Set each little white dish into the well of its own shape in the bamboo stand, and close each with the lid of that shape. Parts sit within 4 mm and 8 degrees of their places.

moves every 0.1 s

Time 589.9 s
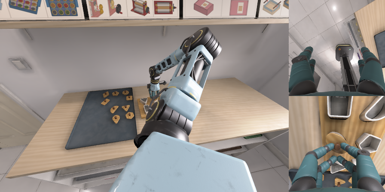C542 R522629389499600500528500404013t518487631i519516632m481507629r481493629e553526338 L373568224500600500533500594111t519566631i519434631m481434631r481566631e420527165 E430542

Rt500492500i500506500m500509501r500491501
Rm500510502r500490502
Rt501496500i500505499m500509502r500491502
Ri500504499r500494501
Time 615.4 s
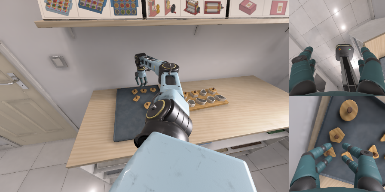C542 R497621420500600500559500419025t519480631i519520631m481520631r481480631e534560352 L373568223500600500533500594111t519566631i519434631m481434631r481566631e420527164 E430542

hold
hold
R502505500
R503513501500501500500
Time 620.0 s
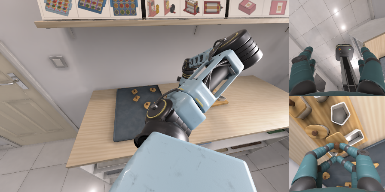C542 R575618388499600501463500407010t519487630i519513631m481506629r481494628e569525322 L373568224500600500533500594111t519566631i519434631m481434631r481566631e419527164 E430542

R546501479499517499500
R533503484499512499500
R520503490500507500500
R510502495500504500500
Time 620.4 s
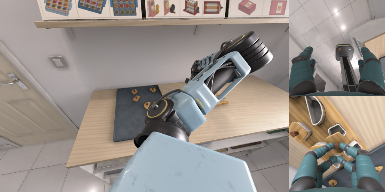C542 R586619383499600500450500413010t519487630i519513631m481506629r481494628e572526318 L373568224500600500533500594111t519566631i519434631m481434631r481566631e419527165 E430542

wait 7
R500500499
hold
hold
hold
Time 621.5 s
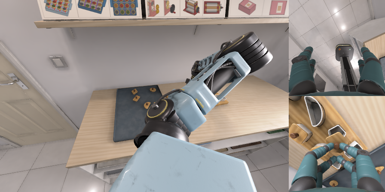C542 R587619383500600500449500414010t519487630i519513631m481506629r481494628e572526318 L373568224500600500533500594111t519566631i519434631m481434631r481566631e419527165 E430542

R505503496500499500500
R509507494
R510512493500498500500
R508515494
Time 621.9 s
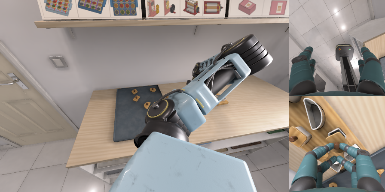C542 R589622382500600500450500413010t519487630i519513631m481506629r481494628e573527318 L373568224500600500533500594111t519566631i519434631m481434631r481566631e419527165 E430542

R505514495
R503512497
R501509498
R501508499
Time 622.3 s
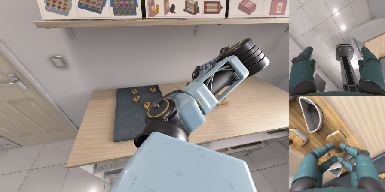C542 R590626381500600500451500413010t519487630i519513631m481506629r481494628e574530319 L373568224500600500533500594111t519566631i519434631m481434631r481566631e419527165 E430542

R501507499
R500506499
R500503499
hold
hold
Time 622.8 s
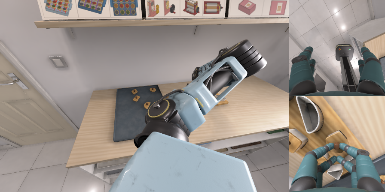C542 R590628382500600500451500413010t519487630i519513630m481506629r481494628e574531320 L373568224500600500533500594111t519566631i519434631m481434631r481566631e419527165 E430542

R500500499500500501500t500505499i500491497m500496498r500504498
Rt500501500i500501500m500499500r500499500
Rt500498500i500502500m500502500r500498500
Rt500496500i500504500m500504500r500496500
Rt500493500i500506500m500510501r500492501
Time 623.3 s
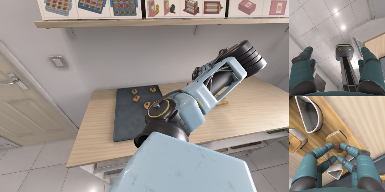C542 R590628382499600500451499413015t519485631i519515631m481508629r481491629e574531320 L373568224500600500533500594111t519566631i519434631m481434631r481566631e419527165 E430542

R501500498t500493500i500506500m500511502r500490502
Rt500497500i500504500m500510502r500491502
hold
R501495499
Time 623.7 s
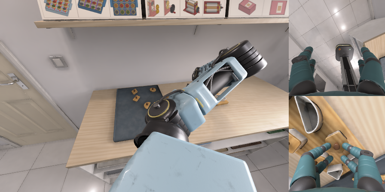C542 R590629381499600500451499413025t519479631i519521631m481518631r481482631e574531320 L373568224500600500533500594111t519566631i519434631m481434631r481566631e419527165 E430542

R500489499m500502500r500498500
R495482499500501500500
R485479499500504500500m500501500r500499500
R470481499500507500500
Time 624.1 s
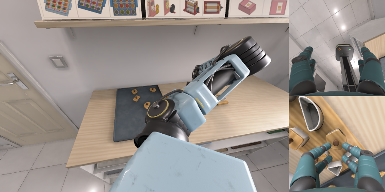C542 R589625381499600500450499413025t519479631i519521631m481520631r481480631e573528318 L373568224500600500533500594111t519566631i519434631m481434631r481566631e419527164 E430542

R454486500500510500500e486479502
R441492501500513500500e482479506
R436497501500514500500
R434499501500515501500
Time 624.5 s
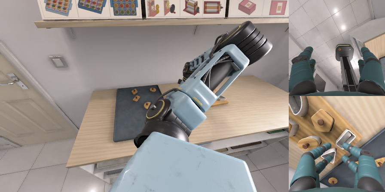C542 R570620382500600500438501421025t519479631i519521631m481520631r481480631e567520320 L373568224500600500533500594111t519566631i519434631m481434631r481566631e419527165 E430542

R433500500500515501500
R433500500500515501500
R433500500500515501500
R433500500500515501500
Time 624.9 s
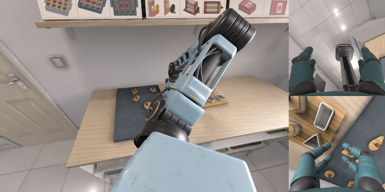C542 R548620383501600500425501433025t519479631i519521631m481520631r481480631e557515325 L373568224500600500533500594111t519566631i519434631m481434631r481566631e419527164 E430542

R433502500500514501500e472496518
R434505500500514501500
R435508500500514501500
R439513500500514501500
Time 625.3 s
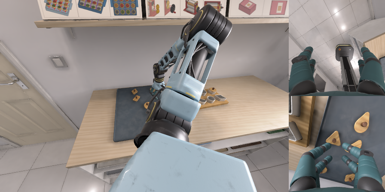C542 R525622383501600500415501447025t519479631i519521631m481520631r481480631e547513332 L373568224500600500533500594111t519566631i519434631m481434631r481566631e420526164 E430542

R446519500500512501500
R458520500500510501500
R473518500
R486513499
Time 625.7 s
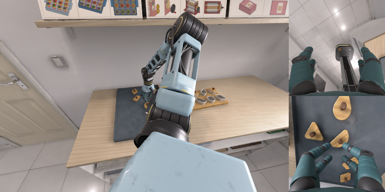C542 R510628383501600500409501458025t519479631i519521631m481520631r481480631e538517339 L373568224500600500533500594111t519566631i519434631m481434631r481566631e420526164 E430542

R495507499501501501500
R498502499501501501500
hold
R500499499
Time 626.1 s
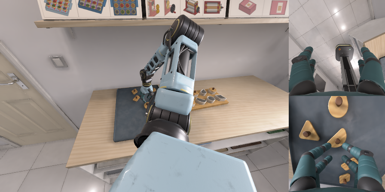C542 R508630383500600500409500459025t519479631i519521631m481520631r481480631e536518340 L373567224500600500533500594111t519566631i519434631m481434631r481566631e420526164 E430542

hold
R501500499
R500504498500501500500
R499509497500502500500
R499513497
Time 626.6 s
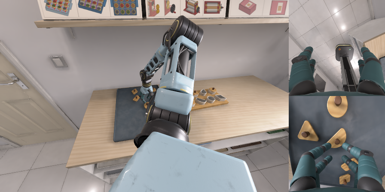C542 R508631383500600500408500460025t519479631i519521631m481520631r481480631e536519341 L373568224500600500533500594111t519566631i519434631m481434631r481566631e420526164 E430542

R500516498
R501514499
R501511499
R501506498
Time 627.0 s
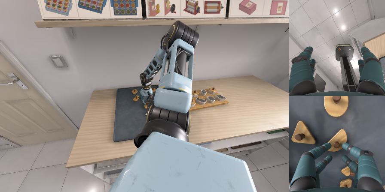C542 R508637383500600500408500461025t519479631i519521631m481520631r481480631e535522343 L373568224500600500533500594111t519566631i519434631m481434631r481566631e420526164 E430542

hold
hold
hold
hold
Rt500510500i500490500m500490500r500509500
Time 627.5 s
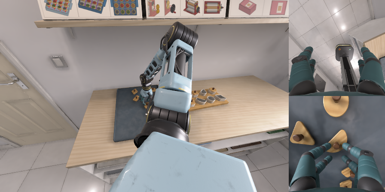C542 R508637383500600500408500461025t519479631i519521631m481520631r481480631e535522343 L373568224500600500533500594111t519566631i519434631m481434631r481566631e420526164 E430542

Rt500502499i500496499m500496499r500504499
Rt500503500i500497500m500497500r500503500
Rt500504500i500496500m500496500r500504500
Rt500503501m500497501r500503501
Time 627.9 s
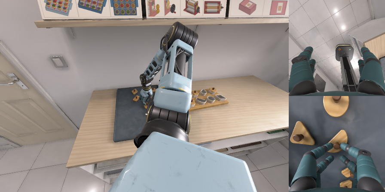C542 R508637383500600500408500461015t519485631i519515631m481515631r481485630e535522343 L373568224500600500533500594111t519566631i519434631m481434631r481566631e420526164 E430542

Rt500504500m500496500r500504500
Rt500502499i500497499m500498499r500502499
Rt500506497i500491496m500492496r500507496
Rt500509496i500485493m500487494r500512494
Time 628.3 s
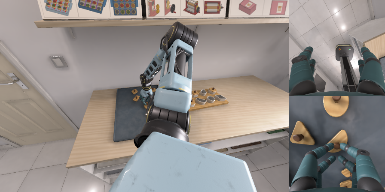C542 R508637383500600500408500461011t519487630i519514631m481508629r481491629e535522343 L373568224500600500533500594111t519566631i519434631m481434631r481566631e420526164 E430542

Rt500510496i500484493r500512495
R500495499m500491496
R500486499
R501474499
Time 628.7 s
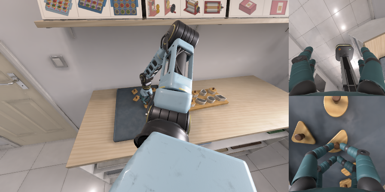C542 R507635383500600500408500461010t519487630i519513631m481506628r481494628e535521342 L373568224500600500533500594111t519566631i519434631m481434631r481566631e420526164 E430542

R501461499
R506456498500498500500e514479481
R515460498500495500500e519482480
R530469498500488500500e525488480
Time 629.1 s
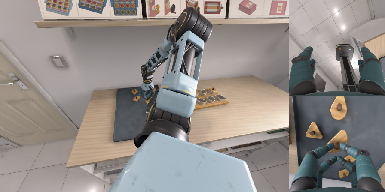C542 R510622383500600501410501457010t519487630i519513631m481506628r481494628e539514336 L373568224500600500533500594111t519566631i519434631m481434631r481566631e420527164 E430542

R548480499499480500500e530493480
R561488498499474500500e535499480
R568494498499471500500
R570498497500470499500
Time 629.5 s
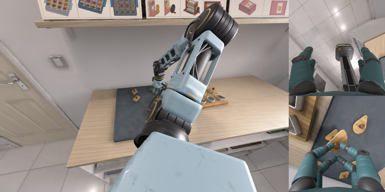C542 R530618383499600500426499433010t519487630i519513631m481506628r481494628e551513329 L373568224500600500533500594111t519566631i519434631m481434631r481566631e420527164 E430542

R571500496500470499500
R571500497500470499500
R571499497500470499500
R571499497500470499500
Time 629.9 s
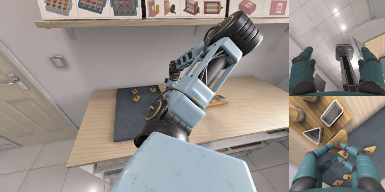C542 R553618382499600500454499411010t519487630i519513631m481506628r481494628e562516322 L373568224500600500533500594111t519566631i519434631m481434631r481566631e419527164 E430542

R571499497500469499500e530520481
R572500497500469499500
R572500497501469499500
R572500497501470499500
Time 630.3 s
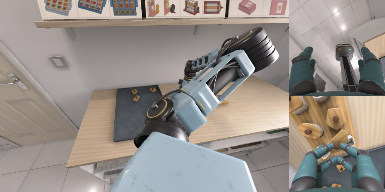C542 R577618382499600500488500401010t519487630i519513631m481506628r481494628e572524316 L373568224500600500533500594111t519566631i519434631m481434631r481566631e419527165 E430542

R571499498501470499500
R569499498500471498500
R564500498500473498500
R553501498500478498500
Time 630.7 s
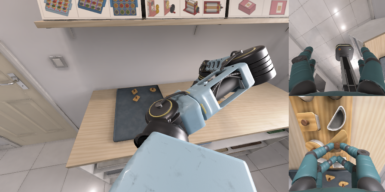C542 R599618382499600500521500402010t519487630i519513631m481506628r481494628e578533314 L373568224500600500533500594111t519566631i519434631m481434631r481566631e419527165 E430542

R539502498501484499500
R524502498501490499500
hold
R505500499
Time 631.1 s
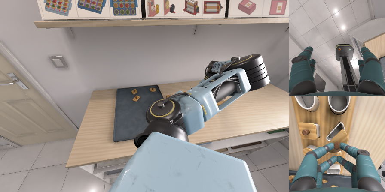C542 R607619381499600500532500405010t519487630i519513631m481506628r481494628e579538315 L373568224500600500533500594111t519566631i519434631m481434631r481566631e419527165 E430542

hold
hold
hold
R506503502500499500500
R510507503
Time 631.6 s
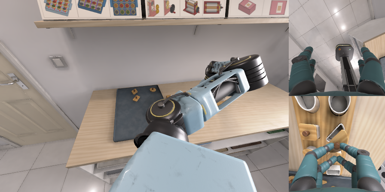C542 R608620382500600500533500406010t519487630i519513631m481506628r481494628e579539315 L373568224500600500533500594111t519566631i519434631m481434631r481566631e419527165 E430542

R512513504500498500500
R510516503
R506515501
R503512500
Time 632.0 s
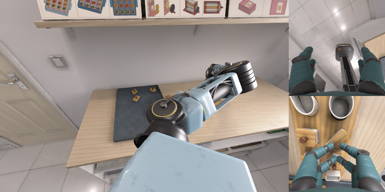C542 R611625383499600500534500406010t519487630i519513631m481506628r481494628e579544318 L373568224500600500533500594111t519566631i519434631m481434631r481566631e419527164 E430542

R501509499 L500500498
R500508499
R500507499
R501505499
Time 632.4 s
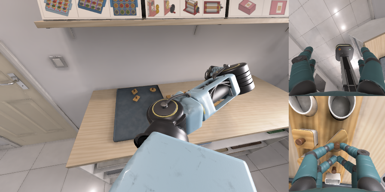C542 R611628383500600500534500406010t519487630i519513631m481506628r481494628e579546319 L373568224500600500533500594111t519566631i519434631m481434631r481566631e419527165 E430542

R501503499
hold
hold
R501501499500500501500t500505498i500492497m500496498r500504498
Rt500501500i500501500m500499500r500499500
